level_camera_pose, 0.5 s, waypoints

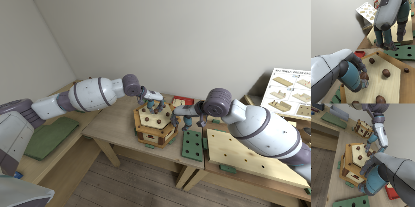R 135 474 350, 2 100 -2, -70 3 72, 30, tips 22 33 153, 34 83 154, 9 84 154. L 3 481 481, 4 100 3, -87 5 -50, 22, tips 21 -33 153, 34 -76 154, 9 -74 155. Base. Head 12 41. Camera 681, 0 66 75, 100 0 0
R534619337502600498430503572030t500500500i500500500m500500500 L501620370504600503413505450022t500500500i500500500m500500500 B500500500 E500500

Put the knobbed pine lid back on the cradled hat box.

R534619337502600498430503572031 L501624371504600504413505452007t501476493i498512496m499511495
